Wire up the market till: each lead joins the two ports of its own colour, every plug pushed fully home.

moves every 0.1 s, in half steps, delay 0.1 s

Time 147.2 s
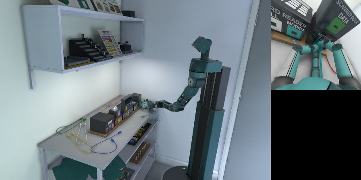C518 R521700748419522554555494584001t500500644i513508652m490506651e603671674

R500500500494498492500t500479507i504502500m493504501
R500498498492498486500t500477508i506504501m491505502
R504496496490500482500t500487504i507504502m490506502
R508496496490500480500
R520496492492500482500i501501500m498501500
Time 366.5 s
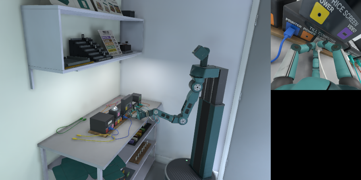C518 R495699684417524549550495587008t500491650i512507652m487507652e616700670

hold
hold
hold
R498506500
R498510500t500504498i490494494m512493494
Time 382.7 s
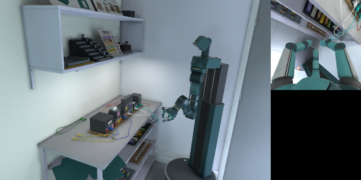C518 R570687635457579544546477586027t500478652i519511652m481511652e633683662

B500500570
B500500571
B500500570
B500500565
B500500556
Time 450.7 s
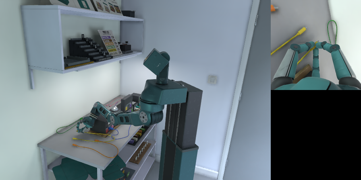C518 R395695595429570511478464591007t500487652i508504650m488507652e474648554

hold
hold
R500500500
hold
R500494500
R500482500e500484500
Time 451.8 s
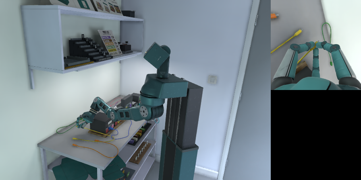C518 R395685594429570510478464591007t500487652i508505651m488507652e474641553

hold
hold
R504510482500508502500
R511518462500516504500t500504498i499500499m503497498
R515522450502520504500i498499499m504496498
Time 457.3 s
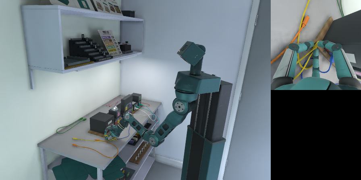C518 R450704590433562542520461590014t500485652i513508652m486508652e540677540

R504506498506500510500
R504508498510500516500i491495496m506497497
R504506498512500518500t500506497i490494495m507496496
R506506496512500518500t500507497i489494495m508495496
R504506496512500518500t500508496i489493494m509495495
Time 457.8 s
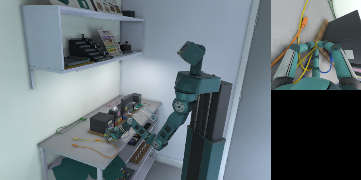C518 R451704590426548547526456586009t500487652i511506652m489506651e545680535

R504504498510500516500
R504502498506500510500
hold
R500496498t500507497
R502492498t500505498i493496496m506497497
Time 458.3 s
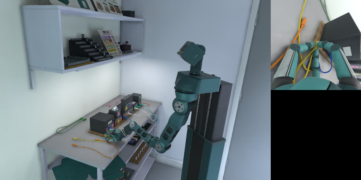C518 R451704590422538550531454583008t500487652i510506652m489506651e550683532

R510486494
R522478486
R532474481
R536476477
R528484482
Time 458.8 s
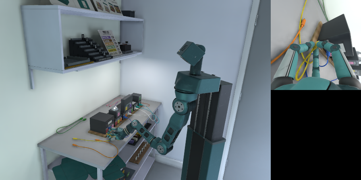C518 R457699586422538550531454583008t500487652i510506652m489506652e553684529

R512494492
hold
hold
hold
hold
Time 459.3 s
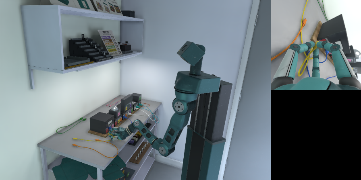C518 R459698585422538550531454583008t500487652i510506652m489506652e556685527

hold
hold
hold
R538480521502508502500t500507496i491495495m508495495
R573462543502516502500t500512494i485491491m515492491
R587460555500520502500t500516492i481489487m519489488
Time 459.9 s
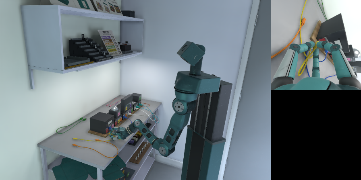C518 R465695588424537553534454582008t500487652i510506652m489506651e559686526

R585468561498520502500t500518490i478488484m521488485
R583482563498520502500t500519489i477487482m524486483
R583494567498522500500t500521487i474485480m526485480
R585498567498522498500
R585498567498522500500t500516491i481489487m520489487
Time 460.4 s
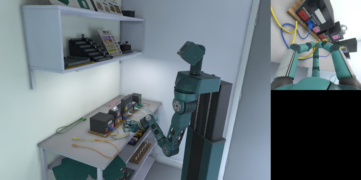C518 R486689604433537565548455575006t500488651i508505651m490506651e563686527

R585500567498522500500t500515492i483490488m518489488
R579502563498520498500
R547500539500512498500t500516491i481489487m520488487
R516500512t500515492i482490488m518489488
R500500500500502500500
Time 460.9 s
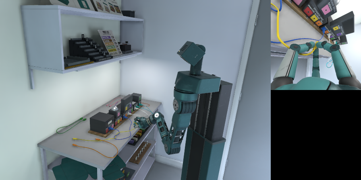C518 R507689620445538574560456567006t500488652i508505651m490506651e566686531

hold
hold
hold
B500500506
B500500517
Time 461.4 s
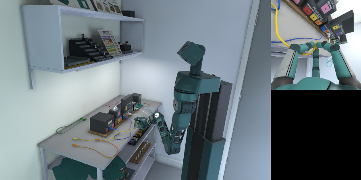C518 R507689620446539575561456566006t500488652i509505651m489506651e566686531

B500500530
B500500540
R500500498 B500500550
R498500498 B500500559
B500500566
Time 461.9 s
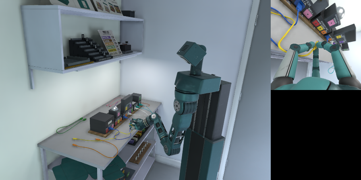C518 R495689609437539568552456573006t500488652i509505651m489506651e565686528

R500498498 B500500571
B500500574
B500500576
B500500576
B500500574
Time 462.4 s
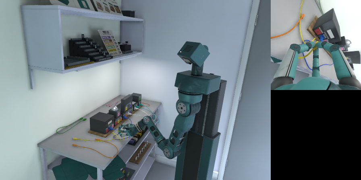C518 R474689580421538548530456585006t500488652i509505651m489506651e564686520

B500500571
B500500565
B500500557
B500500548
B500500538
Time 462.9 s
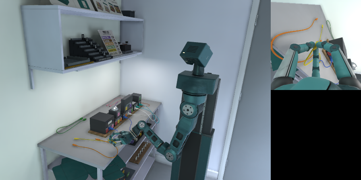C518 R463689548412539526508456590006t500488652i509505651m489506651e565686514

R500500502 B500500527
B500500515
R500500502 B498500505
B492500500
B482500499
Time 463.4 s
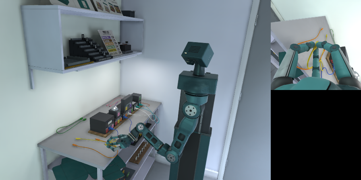C518 R461689537410539518499456590006t500488652i509505651m489506651e565686512

B471500499
B461500500
B453500500
B446500500
Ri482491488m518488487 B441500500
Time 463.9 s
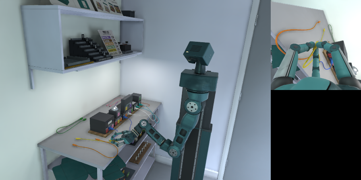C518 R468689553410539519500456590006t500488652i509505651m489506651e572686528

B437500500
B435500500
Ri482491488m518488488 B434500499
B435500499
Ri482491489m518488488 B439500499
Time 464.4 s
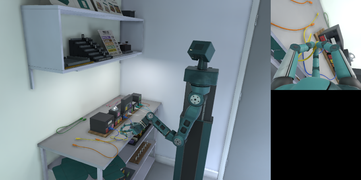C518 R482689585410538518500456590006t500488652i509505651m489506651e586686560

Ri482491488m518488487 B444500500
Ri482491488m518488488 B450500500
Ri482491488m518488488 B458500500
Ri482491488m518488488 B467500500
Ri482491488m518488488 B477500500
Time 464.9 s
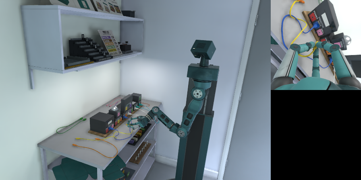C518 R494689615410538518500457590006t500488652i509505651m489506651e599686590

Ri482491488m518488488 B487500500
Rt499515492i482491488m518488488
Rt499515492i482491488m518488488
Rt499515492i482491488m518488488
Rt499515492i482491488m518488488
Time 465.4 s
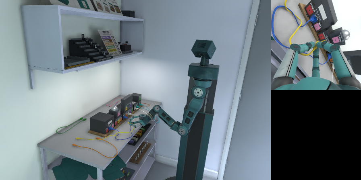C518 R496689618410538518500456590006t500488652i509505651m489506651e600686593

Rt499515492i482491488m518488488
Rt499515492i482491488m518488488
Rt499515492i482491488m518488488
Rt499515492i482491488m518488488
Rt499515492i482491488m518488488
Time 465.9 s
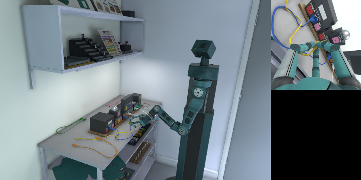C518 R496689618410538519500456590006t500488652i509505651m489506651e600686593

Rt499515492i482491488m518488487
R490504514500502500500t499515492i482491488m518488487
R469514542500506500500t499515492i482491488m518488488
R451524563500510500500t499515492i482491488m518488488
R447528569500512500500t499516491i481490487m519487486
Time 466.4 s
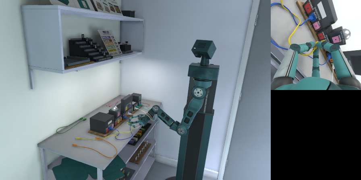C518 R492691624410538521503456590006t500488652i509505651m489506651e595684596

R447528569498512500500t499518489i478489484m522485483
R449532567498510500500t499520488i476487482m524484481
R461528553500508500500t499521487i474487480m525484480
R484514526t499521487i475487480m525484480
R498504506500502500500t500519489i477487482m524486483
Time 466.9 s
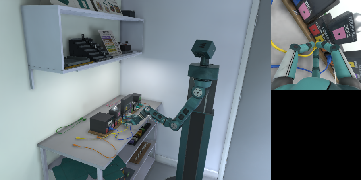C518 R479699640412538528510457590005t500488651i508505651m490506651e586679604

Rt500515492i482490488m518489488
hold
hold
R496502502504500508500
R494502502506498516500
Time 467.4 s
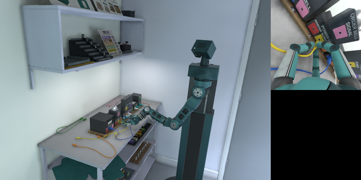C518 R479699641412538529511457590006t500488652i508505651m490506651e586679604

R496502502508498518500
R496502502508498516500
R496502502504498510500
R494500504
R494502504
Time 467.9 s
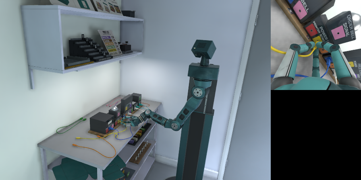C518 R477699642408524530516454587006t500488652i508505651m490506651e588680603

R494504502
R494500498t500516491i481489486m520489487
R492496496t500518489i478487483m522487484
R494494502t500521488i476486481m525486482
R496492506t500522487i475485480m526485481
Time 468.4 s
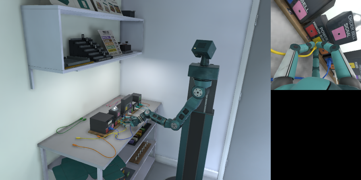C518 R476700642408525529516454587005t500488652i508505651m490506651e587680603

R496494508
R494500508
R492502506
R490502504
R490500502
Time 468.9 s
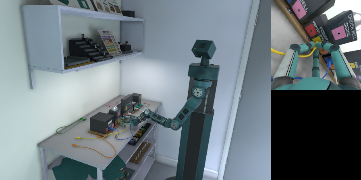C518 R476700643408525529515454588005t500488651i508505651m490506651e586679604

R492496502
R494494502
hold
R494496502502500502500
hold
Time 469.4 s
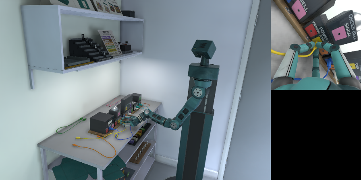C518 R476700643408525529516454588005t500488651i508505651m490506651e586679604

hold
R492496504t500522486i474485479m527485480
R488496506t500523486i473485478m527484479
hold
hold
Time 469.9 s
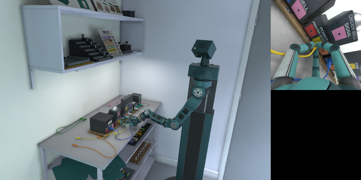C518 R475700643408524529516454587005t500488651i508504651m490506651e586679604

R486494506
R484492508
hold
hold
R488496504
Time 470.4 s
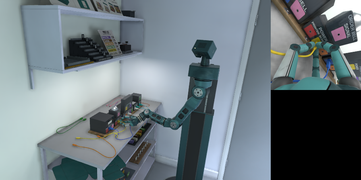C518 R475699643408524529516454587005t500488651i508504651m490506651e585679605

hold
hold
R490496504
R488494506
hold
